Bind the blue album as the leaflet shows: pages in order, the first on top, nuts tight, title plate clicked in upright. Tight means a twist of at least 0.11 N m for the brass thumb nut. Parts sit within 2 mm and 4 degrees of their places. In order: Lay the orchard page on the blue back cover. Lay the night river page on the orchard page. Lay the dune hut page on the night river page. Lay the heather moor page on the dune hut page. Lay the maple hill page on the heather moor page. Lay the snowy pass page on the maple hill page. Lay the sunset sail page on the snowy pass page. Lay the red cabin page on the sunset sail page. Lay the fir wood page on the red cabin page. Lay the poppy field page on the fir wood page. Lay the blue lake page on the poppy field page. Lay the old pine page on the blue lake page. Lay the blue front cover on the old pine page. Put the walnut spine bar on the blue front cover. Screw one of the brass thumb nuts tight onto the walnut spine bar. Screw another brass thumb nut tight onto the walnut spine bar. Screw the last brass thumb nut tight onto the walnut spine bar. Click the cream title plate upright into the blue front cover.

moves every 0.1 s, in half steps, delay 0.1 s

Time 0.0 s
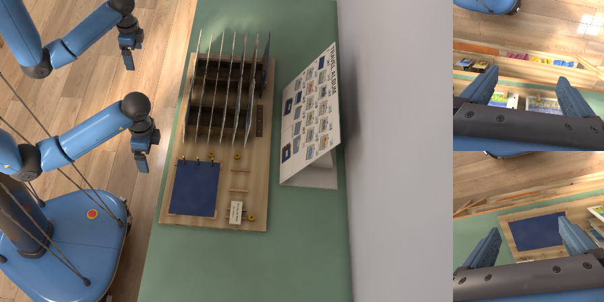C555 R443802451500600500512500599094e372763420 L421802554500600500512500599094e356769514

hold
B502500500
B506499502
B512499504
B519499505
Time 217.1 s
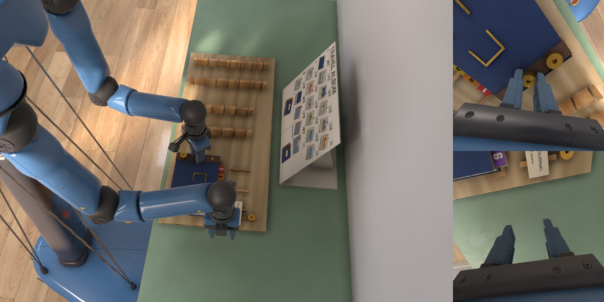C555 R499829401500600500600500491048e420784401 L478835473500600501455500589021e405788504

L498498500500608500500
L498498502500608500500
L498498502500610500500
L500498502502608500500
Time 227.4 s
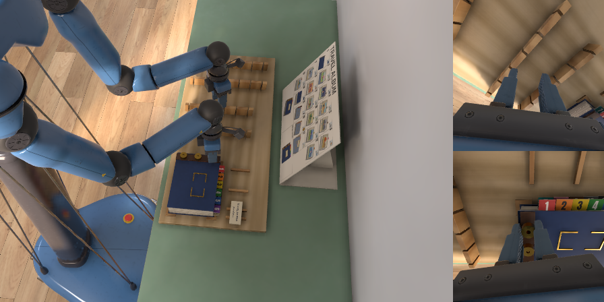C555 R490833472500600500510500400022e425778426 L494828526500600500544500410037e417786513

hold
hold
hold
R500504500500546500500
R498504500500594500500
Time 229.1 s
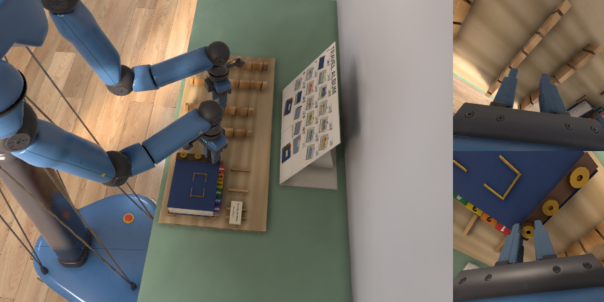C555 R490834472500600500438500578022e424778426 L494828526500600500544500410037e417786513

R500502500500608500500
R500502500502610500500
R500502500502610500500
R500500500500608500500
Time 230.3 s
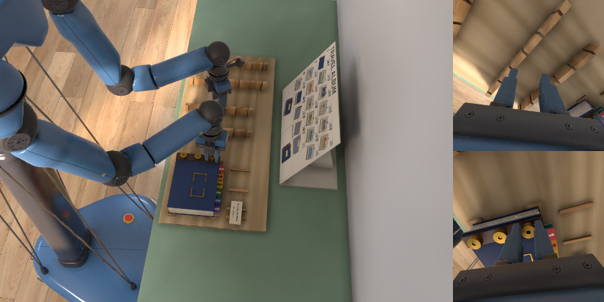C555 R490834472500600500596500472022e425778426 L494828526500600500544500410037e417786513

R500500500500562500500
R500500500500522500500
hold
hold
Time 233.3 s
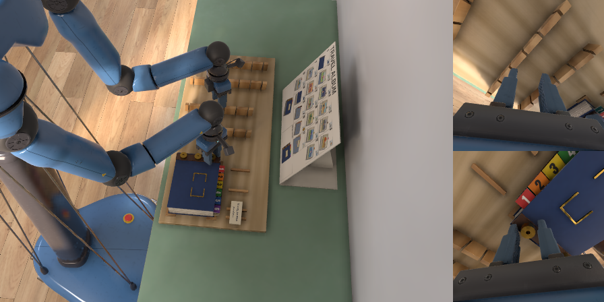C555 R490835472499600500443499418032e425778426 L494828526500600500544500410037e417786513

R500500500500386500500
R500500500500394500468
R500500500500434500500
R498500500500476500500
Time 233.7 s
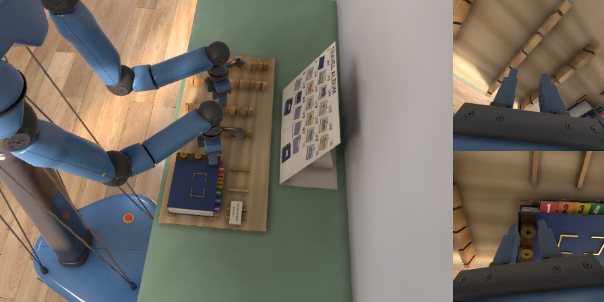C555 R490835472500600500524500403032e425778426 L494828526500600500544500410037e417786513

hold
hold
hold
hold
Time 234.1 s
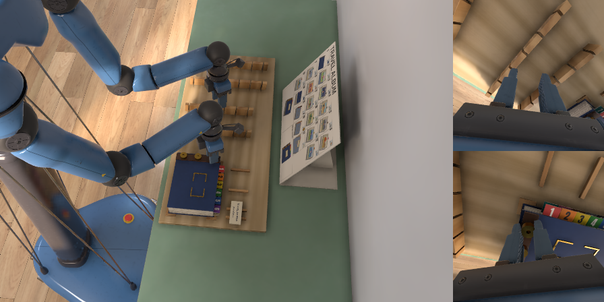C555 R490835472500600500535500406021e424778426 L494828526500600500544500410037e417786513

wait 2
R500500500500548500500
R500500500500598500500
R500500500500614500500
R500500500500614500500
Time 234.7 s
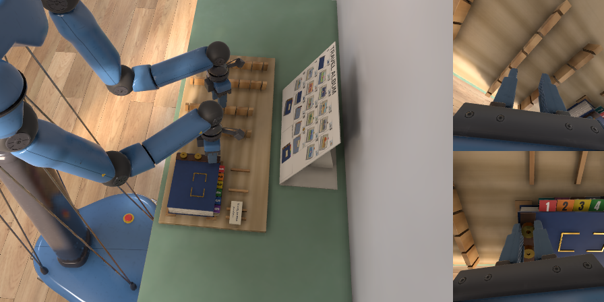C555 R490835472500600500498500400020e424778426 L494828526500600500544500410037e417786513

R500500500500614500500
R500500500500614500500
R498500500500614500500
R498500500500614500500
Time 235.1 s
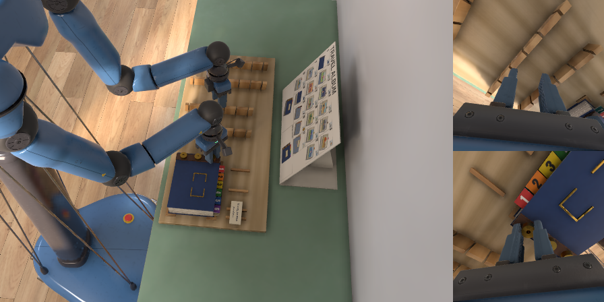C555 R490835472500600500422500438020e425778426 L494828526500600500544500410037e417786513

R498500500500614500500
R498500500500614500500
R498500500500614500500
R498500500500614500500
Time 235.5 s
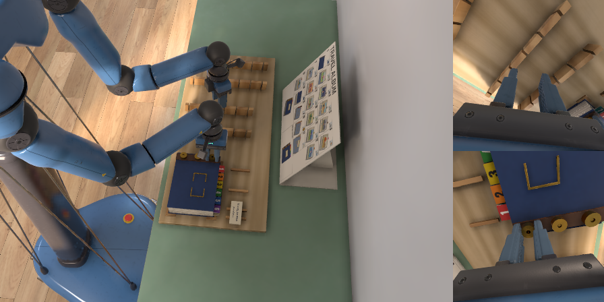C555 R490835472500600500402500521020e425778426 L495828526500600500544500410037e417786513

R498500500500614500500
R498500500500614500500
R498500500500614500500
R498500500500614500500
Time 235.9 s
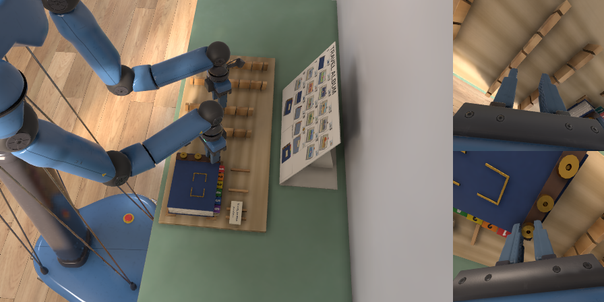C555 R490835472500600500445500583020e425778426 L495828526500600500544500410037e417786513

R498500500500614500500
R498500500500614500500
R498500502500614500500
R498500502500614500500
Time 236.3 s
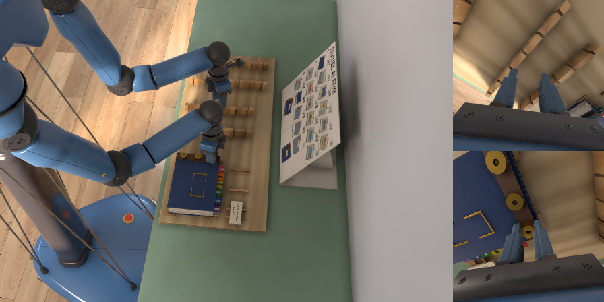C555 R490835472500600500539500592020e425778426 L495828526500600500544500410037e417786513

R498500502500614500500
R498500502500614500500
R500500502500614500500
R500500500500614500500
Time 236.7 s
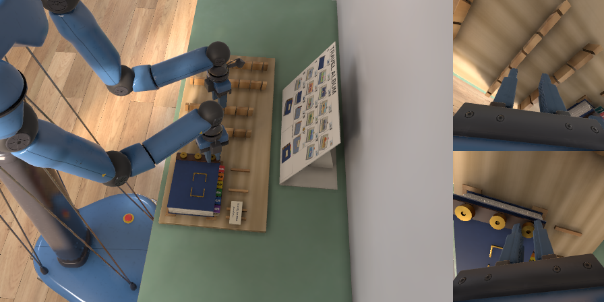C555 R490835472500600500596500528020e425778426 L495828526500600500544500410037e417786513

R500500500500614500500
R500500500500606500511
R500500500500566500500
R500500502500524500500
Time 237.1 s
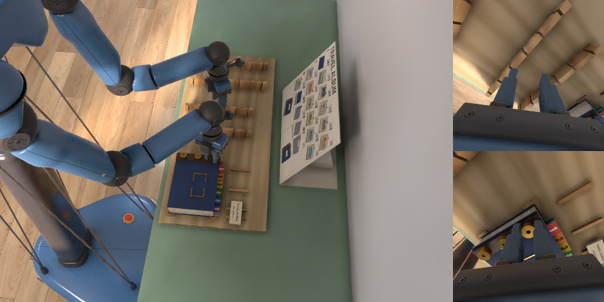C555 R490835472500600500584500446020e425778426 L494828526500600500544500410037e417786513

hold
R500500500500500500500
hold
hold
hold
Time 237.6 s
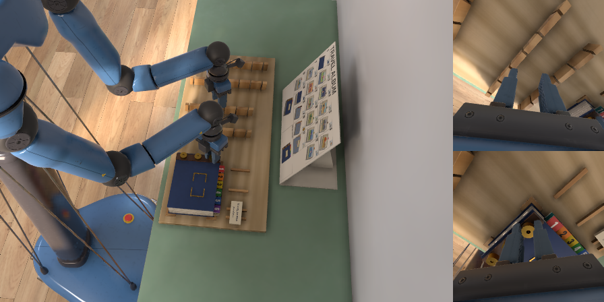C555 R490835472500600500578500437020e425778426 L494828526500600500544500410037e417786513

hold
hold
hold
R500498502500452500500
R500498502500402500500
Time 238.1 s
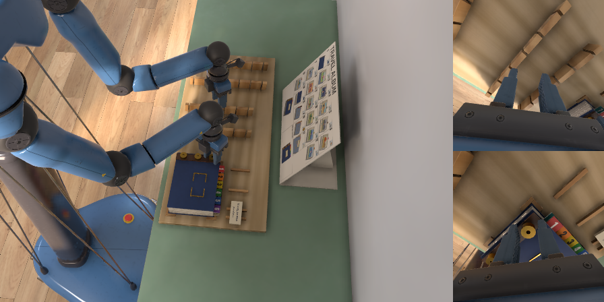C555 R490835472500600500578500437031e425778426 L495828526500600500544500410037e417786513

R498500500500388500500
R498500500500386500500
R500500500500386500500
R500500500500386500500
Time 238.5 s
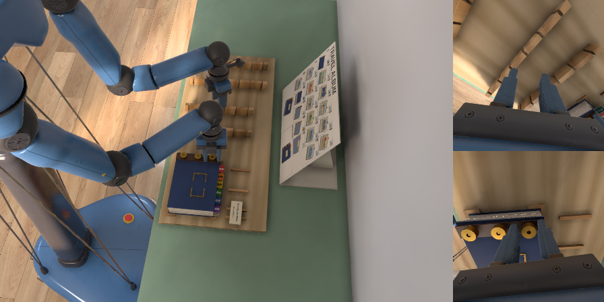C555 R489835472500600500599500513031e424778426 L494828526500600500544500410037e417786513

R500500500500386500500
R500498500500386500500
R500498500500386500500
R498500500500386500500
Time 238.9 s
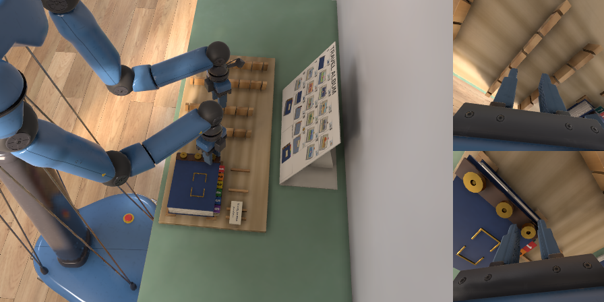C555 R489835472500600500562500578031e425778426 L494828526500600500544500410037e417786513

R498500498500386500500
R500500498500386500500
R500500500500386500500
R500500500500386500500
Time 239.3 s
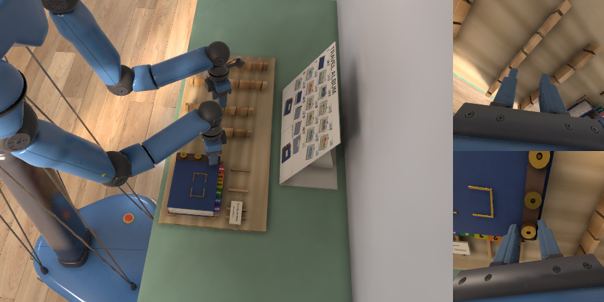C555 R489835472500600500468500595031e424779425 L494828526500600500544500410037e417786513

R500500500500386500500
R500500500500386500500
R500498500500386500500
R500498500500386500500
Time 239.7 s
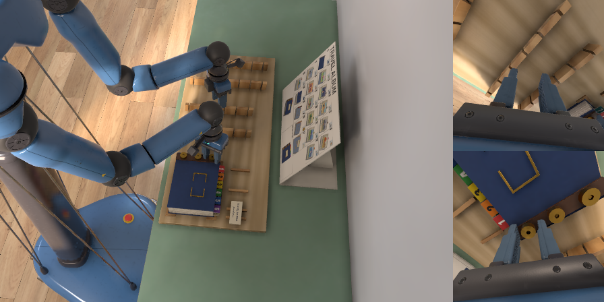C555 R489835472500600501407499536031e425778426 L494828526500600500544500410037e417786513

R500500500500386500500
R500500500500386498500
R500498500500386498500
R500498500500386500500
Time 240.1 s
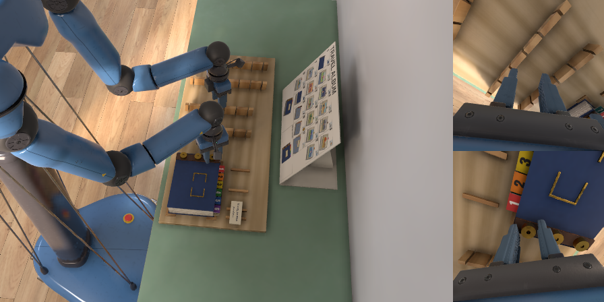C555 R490835472500600500413500451031e425778426 L494828526500600500544500410037e417786513

R500500500500386500500
R500500500500386500500
R500500500500386500500
R500498500500394500469
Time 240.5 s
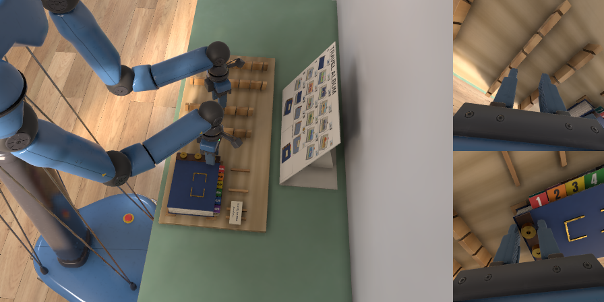C555 R490835472500600500472500404031e425778426 L494828526500600500544500410037e417786513

R500498500500434498500
R500500500500476498500
hold
hold
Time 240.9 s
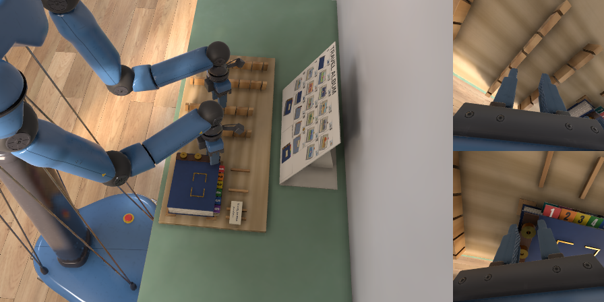C555 R490835472500600500534500406031e425778426 L495828526500600500544500410037e417786513

hold
hold
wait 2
R500500500500548500500
R498500500500598500500
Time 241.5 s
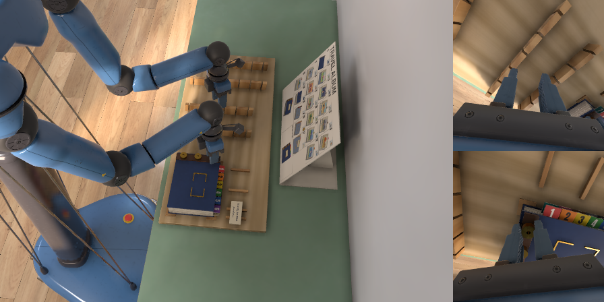C555 R490835472500600500534500406022e425778426 L494828526500600500544500410037e417786513

R498500500500614500500
R498500500500614502500
R498500500500614500500
R498500500500614500500
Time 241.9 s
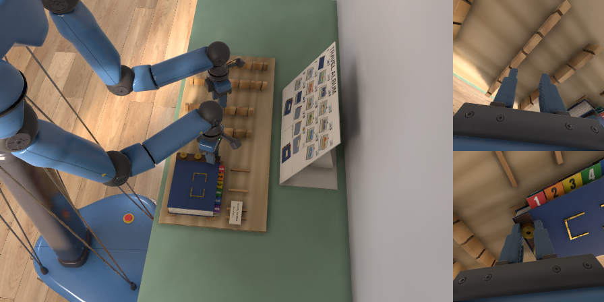C555 R490835472500600500455500410022e425778426 L495828526500600500544500410037e417786513

R498500502500614500500
R498500502500614500500
R500500502502614500500
R500500502502614500500
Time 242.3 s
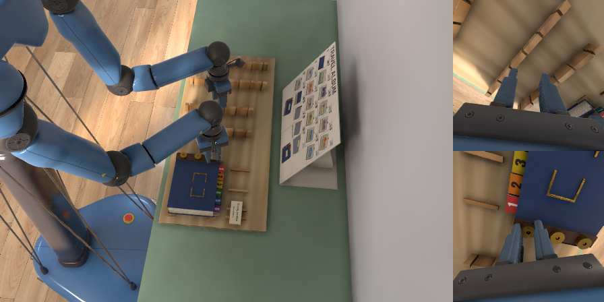C555 R490835472500600500403500477022e425778426 L495828526500600500544500410037e417786513

R500500502500614500500
R500500502500614500500
R500500502500614500500
R500500502500614500500
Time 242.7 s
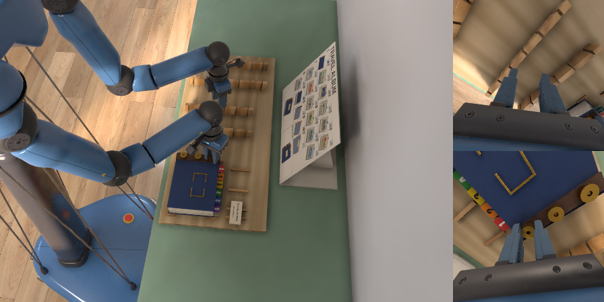C555 R489835472500600500420500561022e425778426 L494828526500600500544500410037e417786513

R500500502500614500500
R500500502500614500500
R500500502500614500500
R500500502500614500500
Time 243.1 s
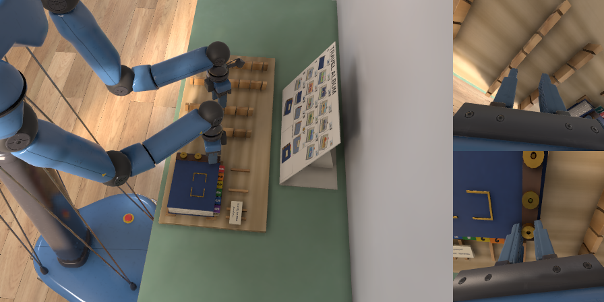C555 R489835472499600500496500600022e425778426 L494828526500600500544500410037e417786513

R500500500500614500500
R500500500500614500500
R500500500500616500500
R500500500500614500500
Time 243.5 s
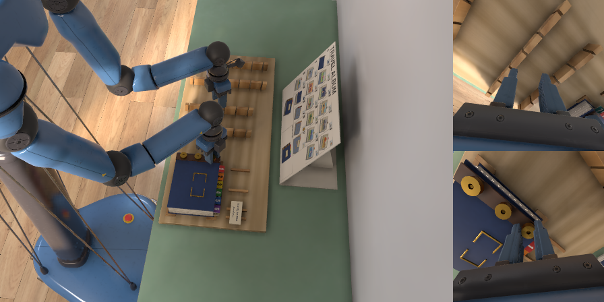C555 R489835472499600500575500566022e425778426 L494828526500600500544500410037e417786513

R500500500500614500500
R500500500500614500500
R500500500500614500500
R500500500500608500510
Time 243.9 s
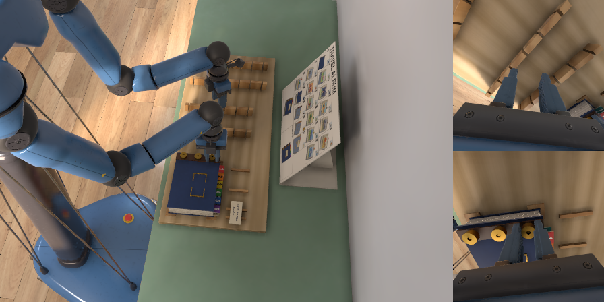C555 R490835472500600500600500496022e425778426 L494828526500600500544500410037e417786513

R500500500500568500500
R500500500500524500500
hold
hold
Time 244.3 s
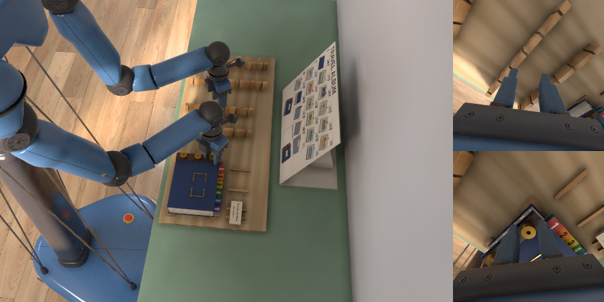C555 R490835472500600500577500437032e425778426 L494828526500600500544500410037e417786513

hold
hold
R500498500500450500500
R500498500500402500500
R498500500500388500500
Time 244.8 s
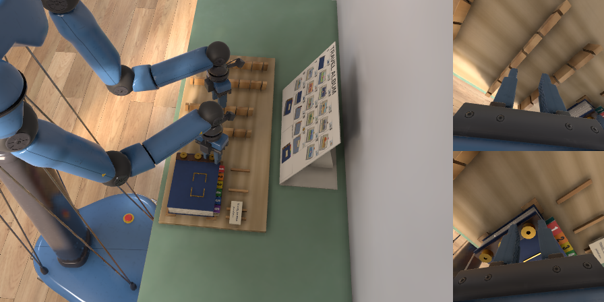C555 R490835472500600500591500460032e425778426 L494828526500600500544500410037e417786513

R498500500500386500500
R500500500500386500500
R500498500500386500500
R498498500500386500500
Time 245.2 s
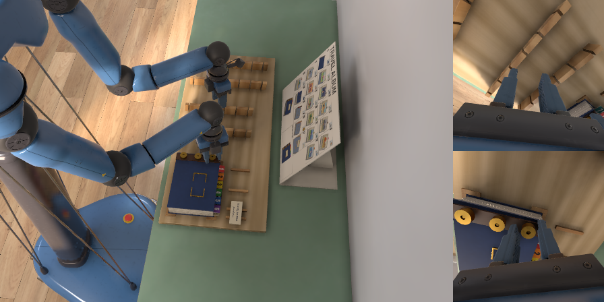C555 R490835472500600500590500544032e425778426 L494828526500600500544500410037e417786513

R498500500500386500500
R500500500500386500500
R500500500500386500500
R500498500500386500500
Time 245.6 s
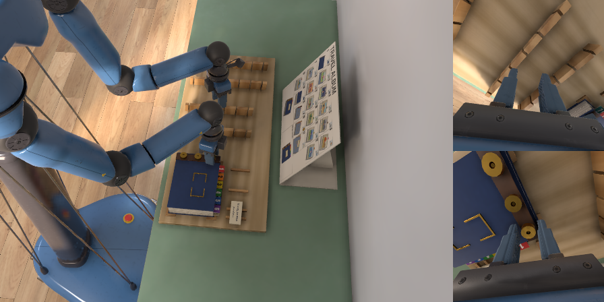C555 R490835472500600500523500597032e425778426 L494828526500600500544500410037e417786513

R500500500500386500500
R500500500500386500500
R498498498500386500500
R500498498500386500500
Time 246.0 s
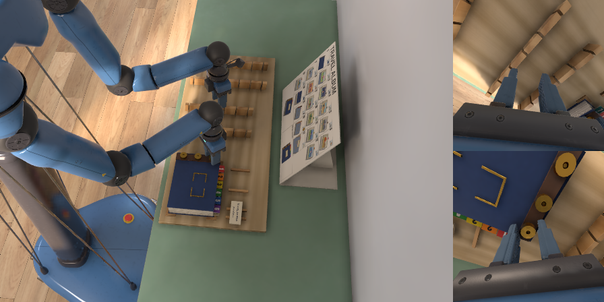C555 R489835472500600500439500580032e425778426 L494828526500600500544500410037e417786513

R500500500500384500500
R500500500500384500500
R500498500500386500500
R500498500500386500500
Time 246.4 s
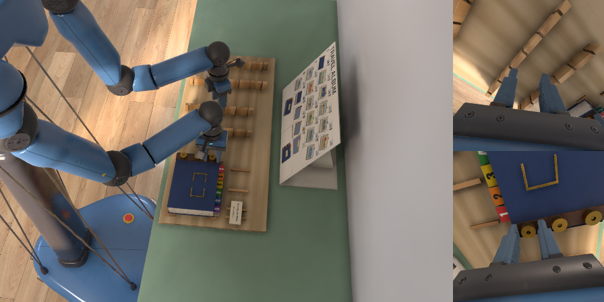C555 R490835472499600500400499503032e425778426 L494828526500600500544500410037e417786513

R500500500500386500500
R500500500500386500500
R500498500500386500500
R500498500502386500500
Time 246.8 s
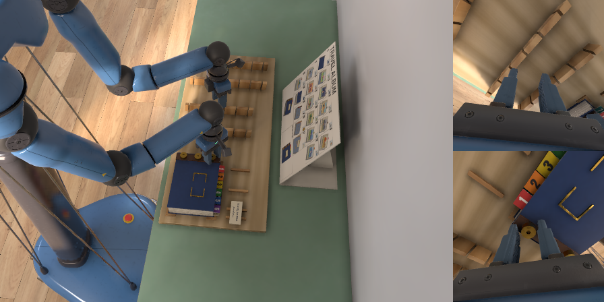C555 R490835472499600500426499432032e425778426 L494828526500600500544500410037e417786513

R500500500502386500500
R500500500500386498500
R500500500500394498469
R498498500500434500500
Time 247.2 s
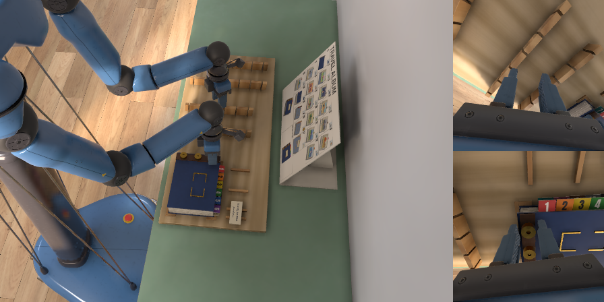C555 R490835472500600500515500401032e425778426 L495828526500600500544500410037e417786513

R498500500500476500500
R500500500
hold
hold
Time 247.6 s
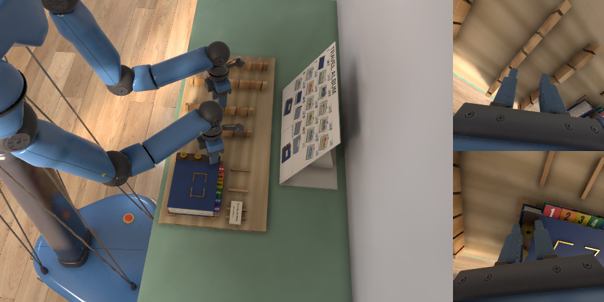C555 R490835472500600500535500406022e425778426 L494828526500600500544500410037e417786513

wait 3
R500500500500548500500
R500500500500598500500
R500500500500612500500
R500500500500614500500
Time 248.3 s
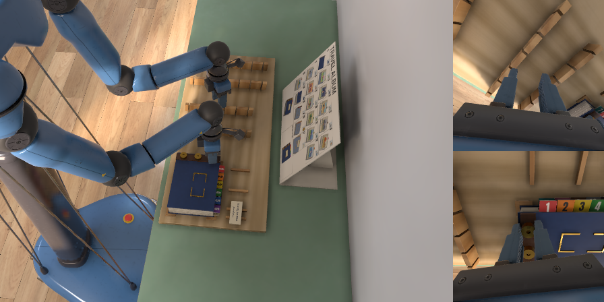C555 R490835472500600500509500400022e425778426 L494828526500600500544500410037e417786513

R500500500500614500500
R500500500500614500500
R500500500500614500500
R498500500500614500500
